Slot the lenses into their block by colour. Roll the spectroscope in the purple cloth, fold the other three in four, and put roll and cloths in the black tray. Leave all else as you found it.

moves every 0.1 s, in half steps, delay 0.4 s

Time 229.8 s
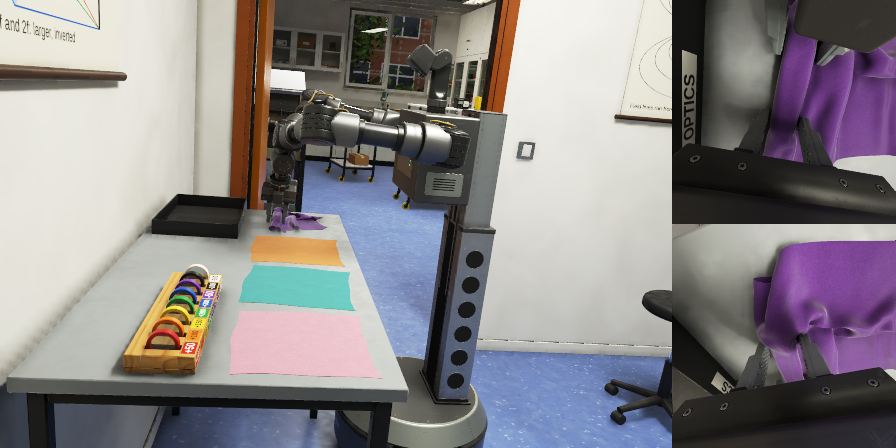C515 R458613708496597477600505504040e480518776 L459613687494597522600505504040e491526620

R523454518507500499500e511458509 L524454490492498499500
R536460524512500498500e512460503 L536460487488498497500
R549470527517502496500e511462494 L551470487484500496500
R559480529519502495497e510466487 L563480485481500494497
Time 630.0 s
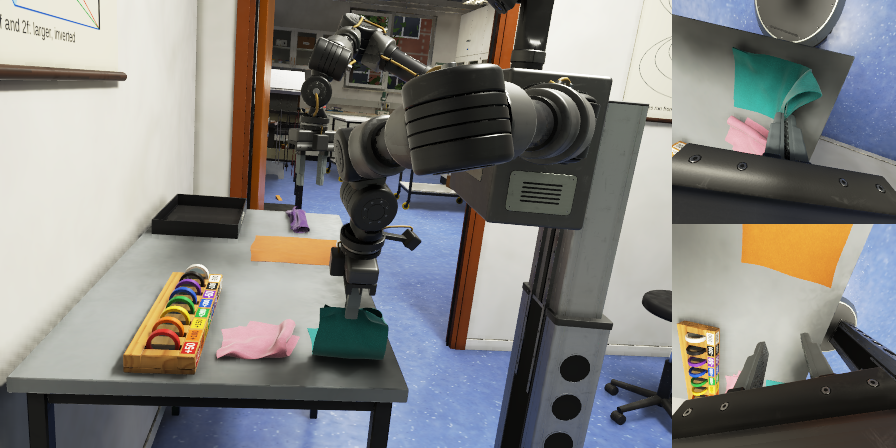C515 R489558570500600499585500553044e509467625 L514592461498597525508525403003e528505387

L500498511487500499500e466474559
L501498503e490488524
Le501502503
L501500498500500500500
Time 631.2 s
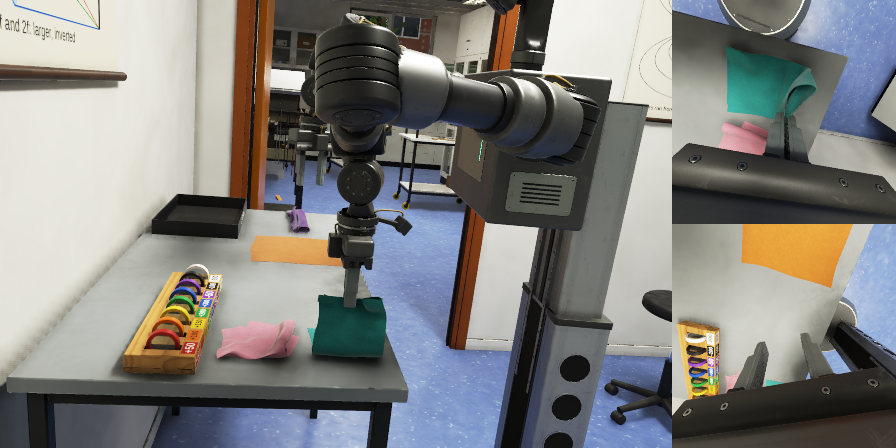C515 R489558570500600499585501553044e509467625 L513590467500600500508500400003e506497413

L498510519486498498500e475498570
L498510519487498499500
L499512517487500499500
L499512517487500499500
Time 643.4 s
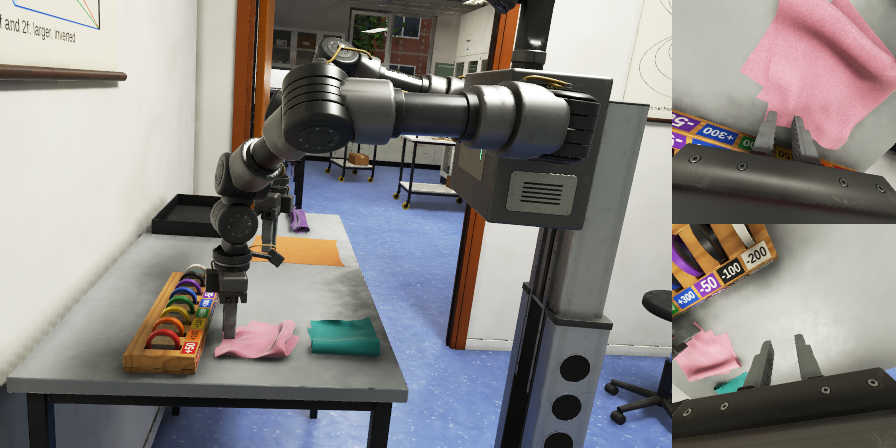C515 R471588530500600500513500599029e497488577 L460615479500600500526500404020e493508444

hold
L502508501
hold
L502506501
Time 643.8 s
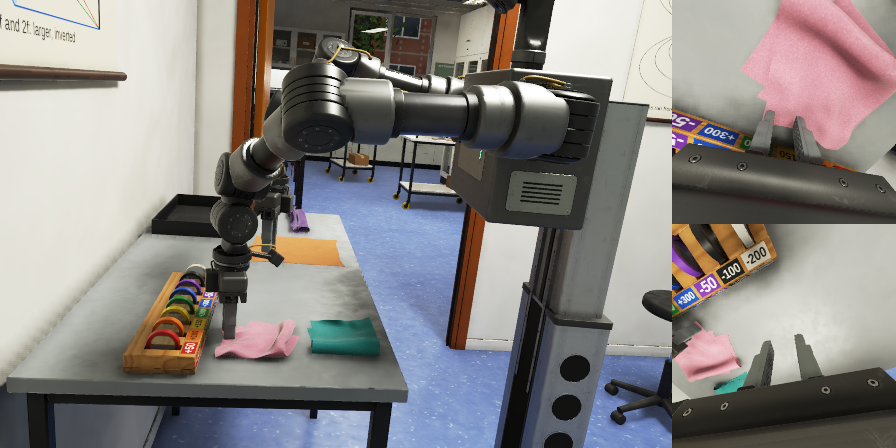C515 R471588530500600500513500599029e497488577 L459615480500600499526500403022e493508444

L502506501503500499496
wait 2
L501508503
L501508503500500500495
hold
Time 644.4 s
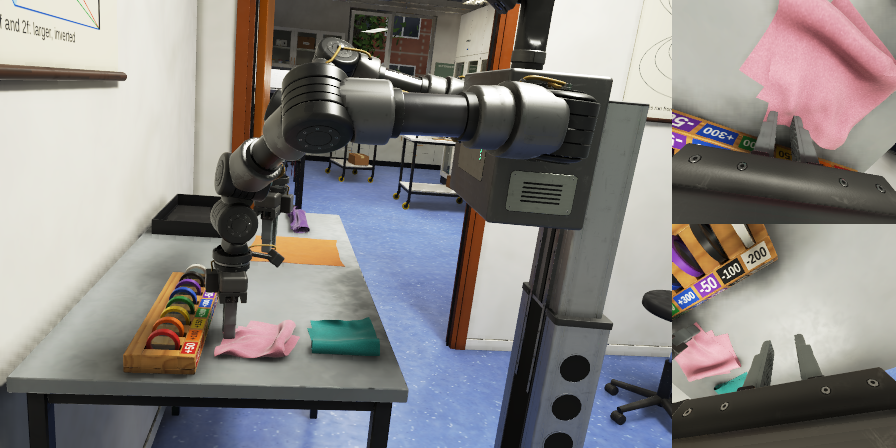C515 R470588530500600500513500599029e497488577 L460615479500600500526500404018e493508444

L500506500
hold
L502506501502500501493
L502506501502500501493
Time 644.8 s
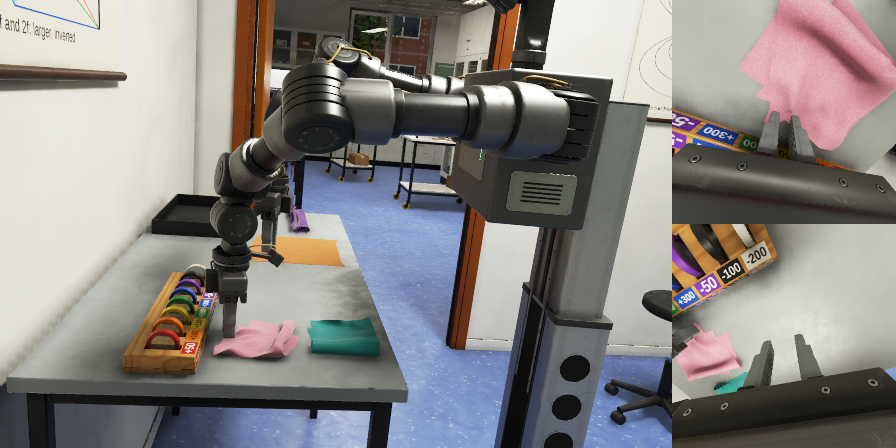C515 R471588530500600500513500599029e497488577 L460615480500600500526500404014e493508444

L501506503500500500495
hold
hold
L502508501
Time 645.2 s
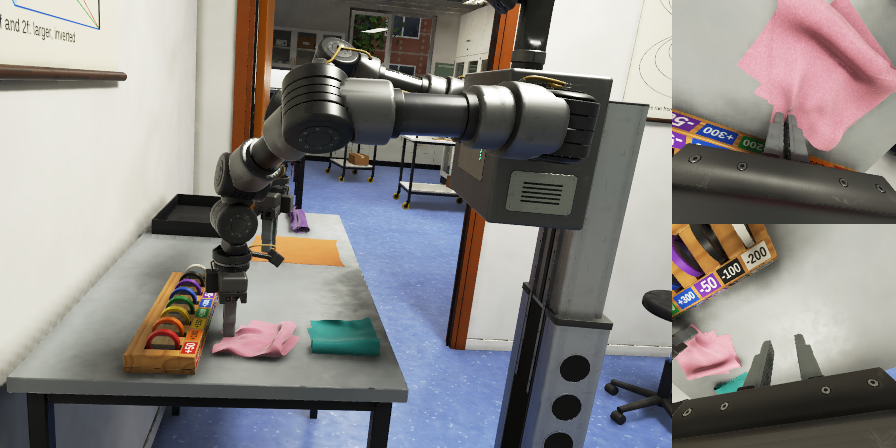C515 R471588530500600500513500599029e497488577 L460615479500600500526500404004e493508444

hold
L502506501
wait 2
L502508501
hold
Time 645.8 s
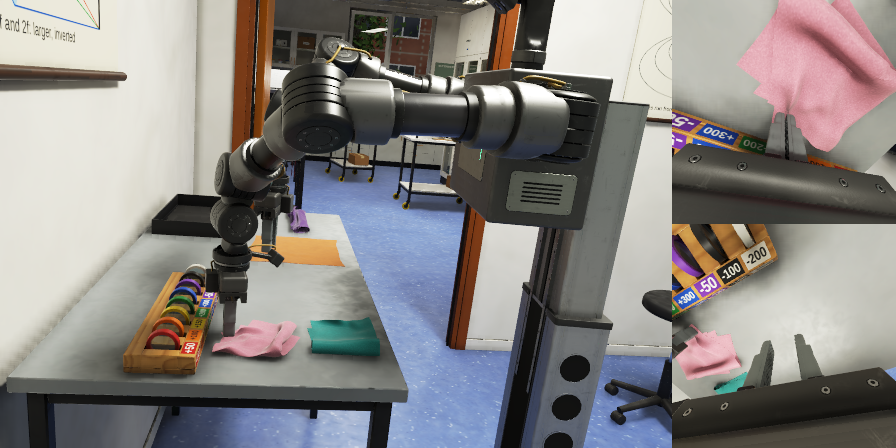C515 R471588530500600500513500599029e497488577 L460615480500600500526500404002e493508444

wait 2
R502500512 L503498508503502499500
R503502523 L504492517
R505502530498502499500 L502490525
R505500535 L504492532
R504500536 L504496536
R504502536 L503498538
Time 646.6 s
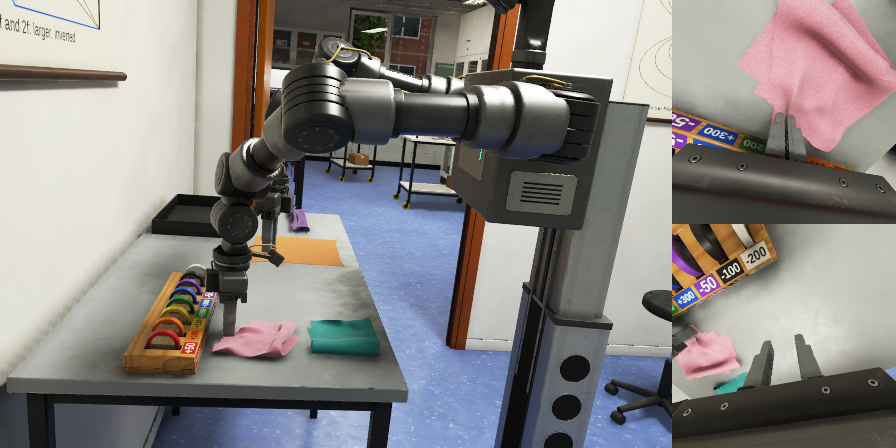C515 R471588530500600500513500599029e497488578 L460615480500600500526500403001e493508444

R505504535 L502500536
R505504535 L502500536
R504502536 L502500536
R502502536 L504500536
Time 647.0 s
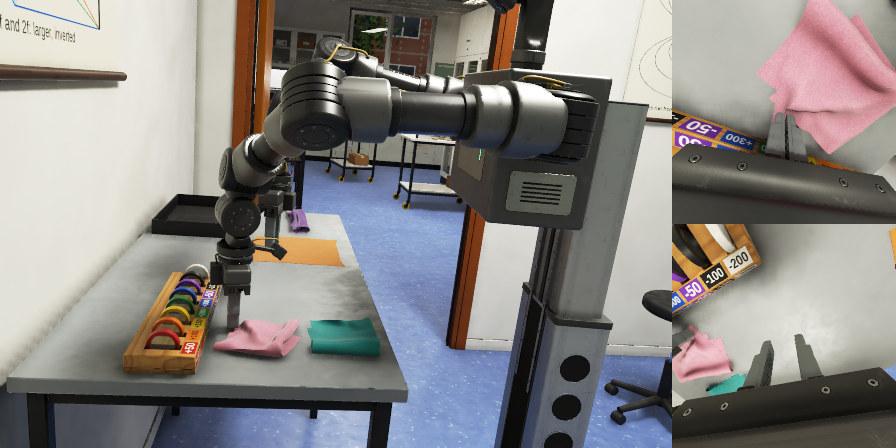C515 R472588537500600499514501599029e496487585 L460613486500600501526501403001e493507448

R505502535 L504500536
R505502535 L502498536
R502502536e504492528 L502498536
R500502535 L502500536
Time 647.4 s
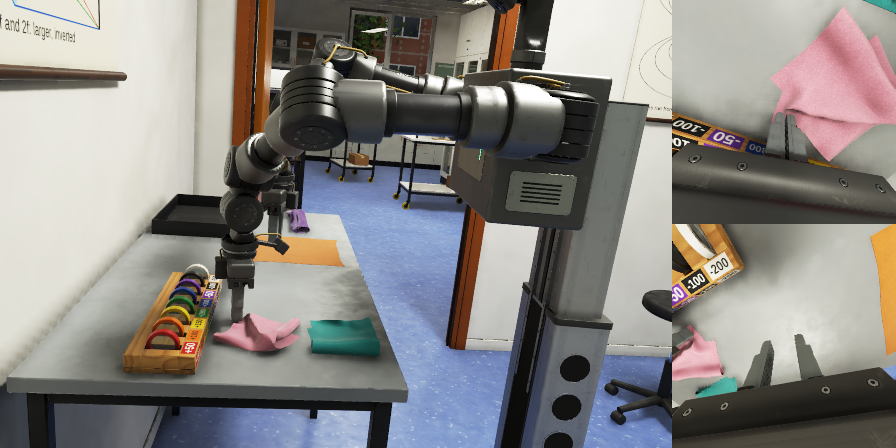C515 R472589545500600499514500599029e496487593 L461613494500600501526501403001e492508454

R502502536 L504500536
R502502536 L504500536
R502502536 L504500536
R500502535 L504500536
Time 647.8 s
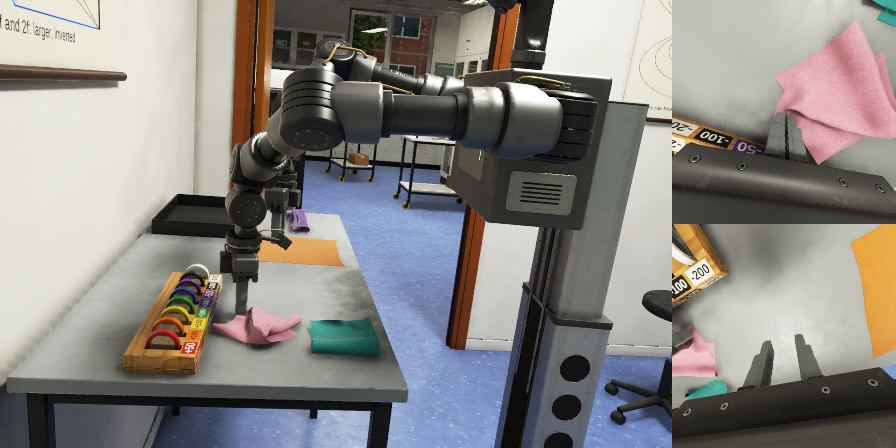C515 R473589553500600500514500599029e497486599 L462613502500600501526501403001e492509460

R500502535 L504500536
R503504534 L503500534
R502502531 L504500532
R502502527 L504500528
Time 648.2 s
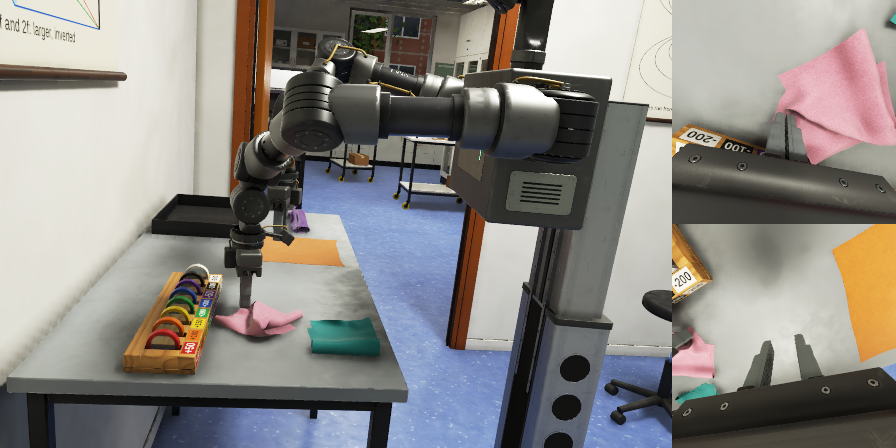C515 R474590560500600499514501599029e498485606 L462613510500600501526500403001e492510467

R500500515 L502500516
R500500504
hold
hold
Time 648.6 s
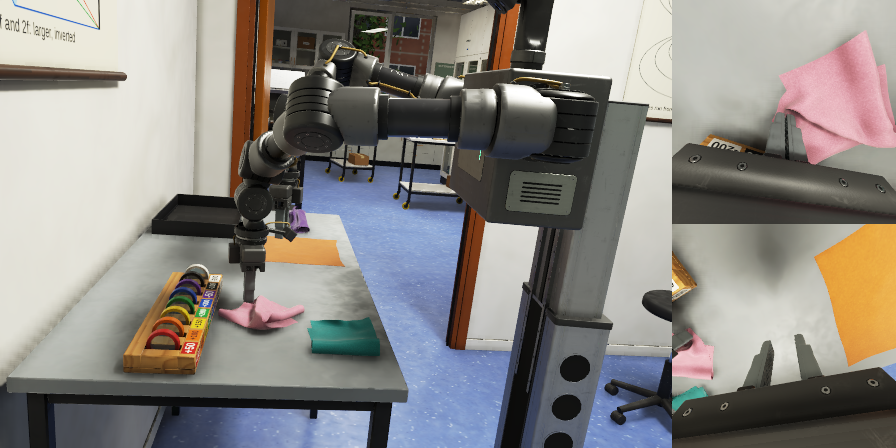C515 R474591568500600499514501599029e499485612 L463613517500600501526501403001e493511473

hold
hold
R502500494 L502488496
R502500486502500501500 L503478493e498476490
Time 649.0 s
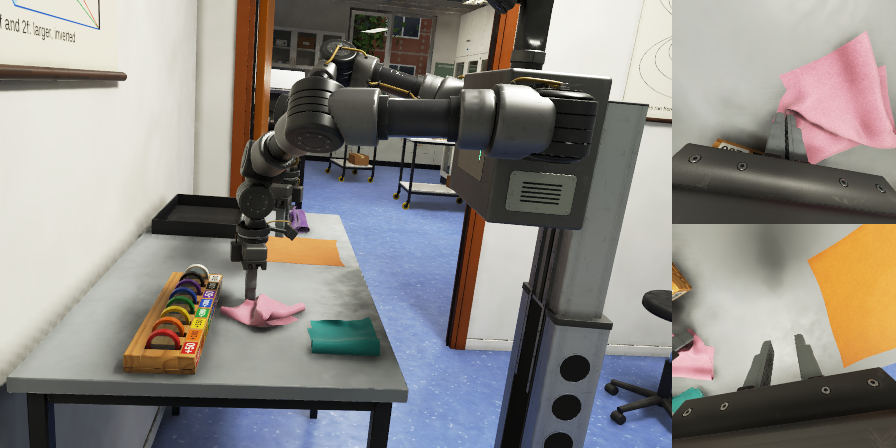C515 R474591570500600499514500599029e499485614 L463613519500600501526501403001e493512475

R502502479 L505472489500498500500
R501504477 L506472485501496498500
R499506476 L508476486503488497500
R499506478 L511482489508480497500
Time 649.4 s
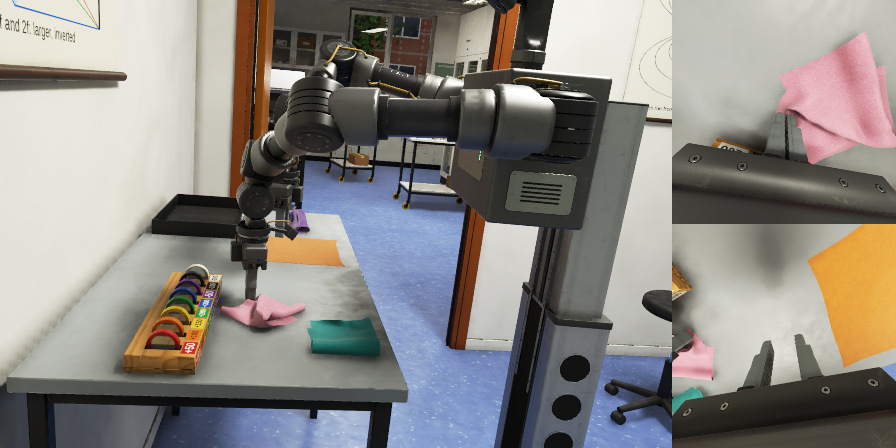C515 R474591569500600499514500599029e499485613 L463612519500600501526501403001e493511475

R499508478 L513486490510474498500
R500508478 L515488491510470498500
R500508478 L515488491510470496500
R500508478 L513488490510470496500
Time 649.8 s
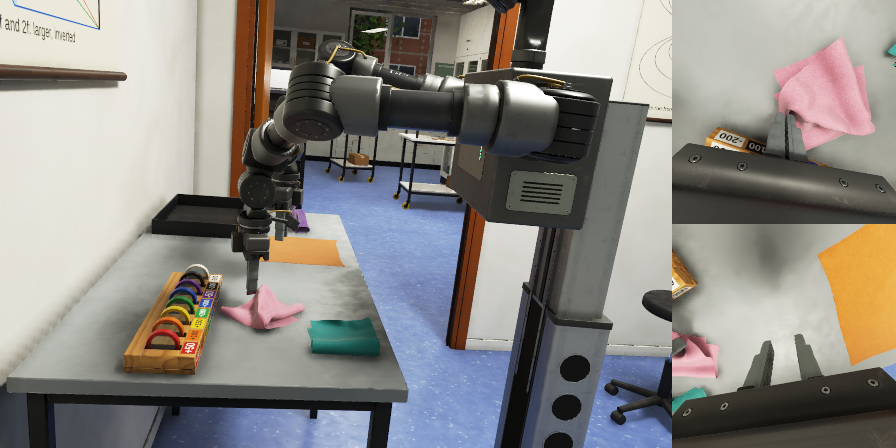C515 R474592565500600500514500599029e498486609 L465607517501600502530501405001e492506470

R500508478 L513488490512470497500
R500508478 L513488490512472497500
R499508478 L513488490510472496500
R500510478 L513488490510472496500
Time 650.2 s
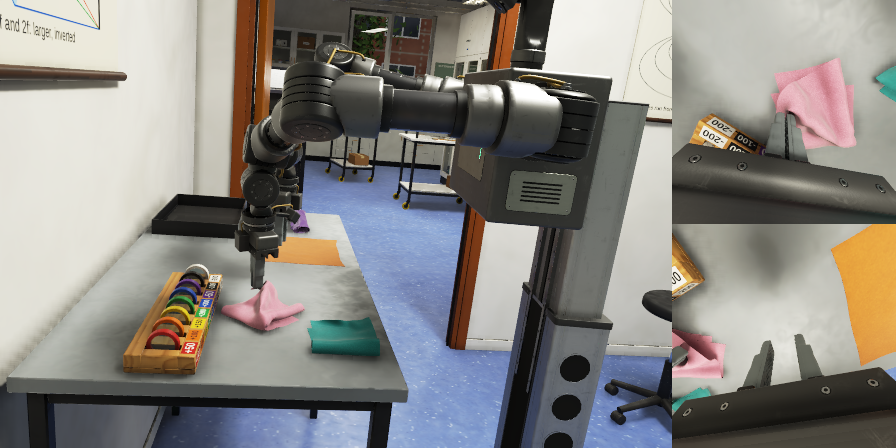C515 R474593560500600500514500599029e497488605 L467604515502600509549507413001e492506460

R500510480 L515490491510470496500
R500510480 L513490490510470496500
R500508478 L512492492511472494500e508508460
R500508478 L513496490513472490500e507508462
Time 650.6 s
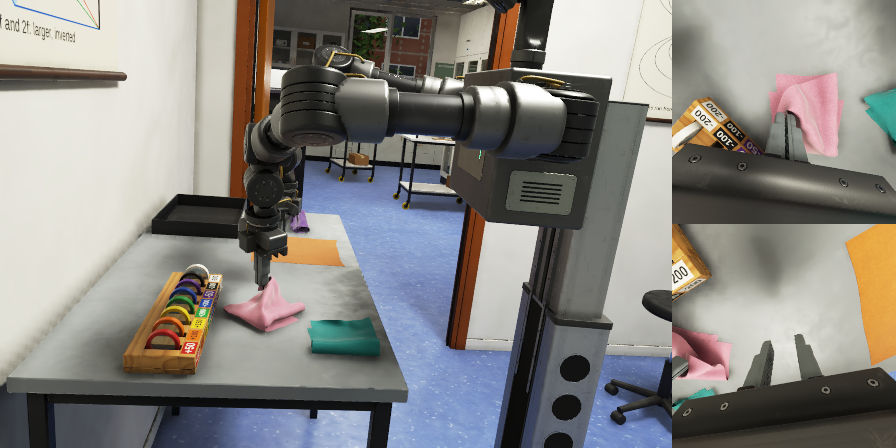C515 R474595555500600500514500599029e496490601 L470601512501598518567513427001e493508449

R500508478 L515498491511472489500
R500510478 L512496492511472489500
R500510478 L513498490511474489500
R500510480 L513498490511474489500
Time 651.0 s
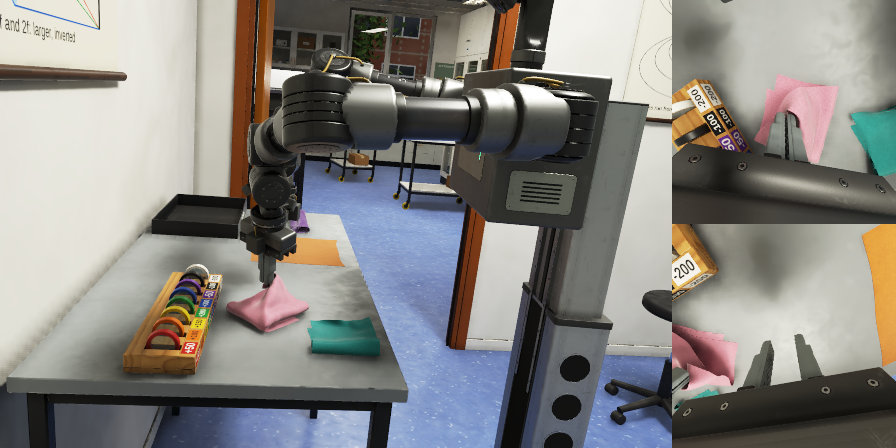C515 R474597551500600500514500599029e495492596 L473599510500597526582515445001e494510439

R500508478 L512496492511472489500
R502508479 L513498490511472489500
R502510481 L513498490511472489500
R500510480 L512498492511474489500
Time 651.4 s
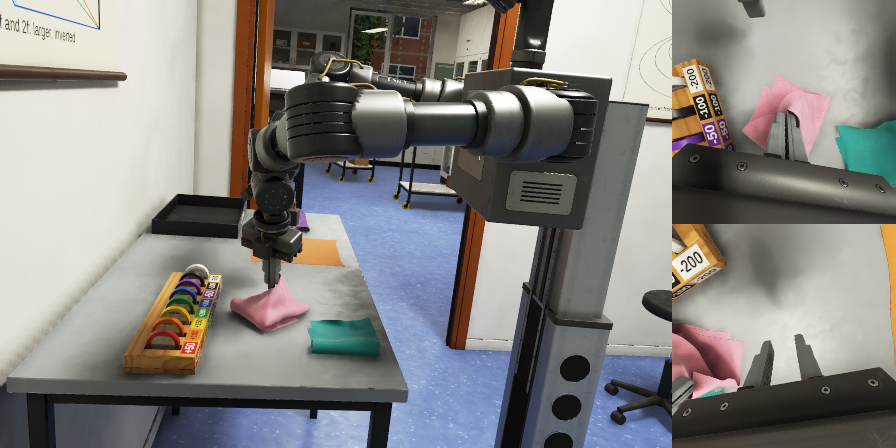C515 R474599546500600500514500599029e495495592 L476599508501594534593512464001e497513431

R499508482 L509496493510476491500
R500506485 L508498492509480493500
R501504492 L506498496506488496500
hold
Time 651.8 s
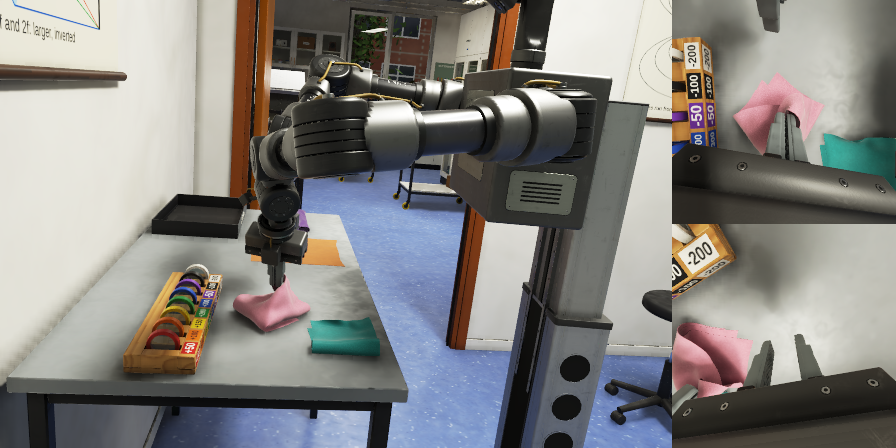C515 R474601542500600500514500599029e494497588 L478598506500591542599506485001e500516423

R500500500
hold
hold
R502502496500490500500 L501500498502500501500
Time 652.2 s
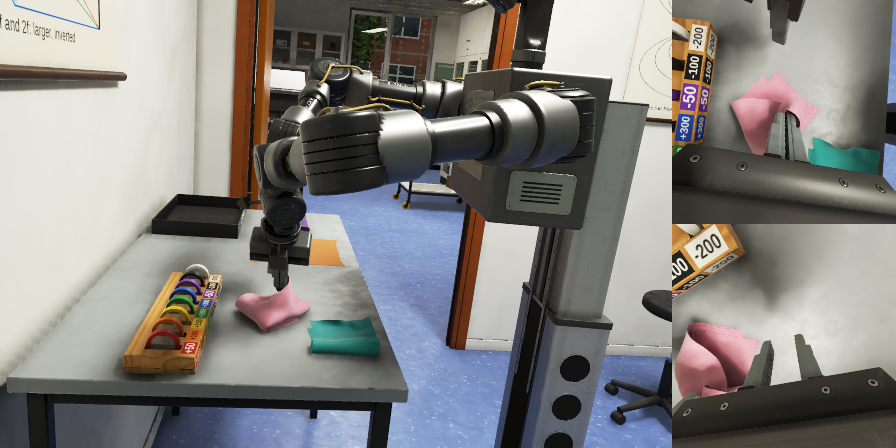C515 R474603538500600500514500599029e495498585 L480598505499588547600502500001e504519417

R503502493500482500500 L501500498504498500500
R503502488500476500500 L500500500509498499500
R504502486500474500500 L500500500511500500500
R504504484500472500500 L500500500511500500500
